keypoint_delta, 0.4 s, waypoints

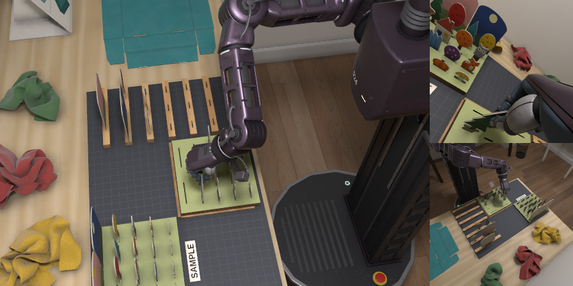R -32 1083 625, -1 100 1, -100 -1 4, 0, tips 12 32 105, 15 42 105, 6 37 58, -8 35 51, -18 34 46. Base. Camera 1206, 0 83 56, 100 0 0

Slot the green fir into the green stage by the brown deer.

R500507500500499500500499500t501508497i501495498m500500501r500500500l501500501 B500500500
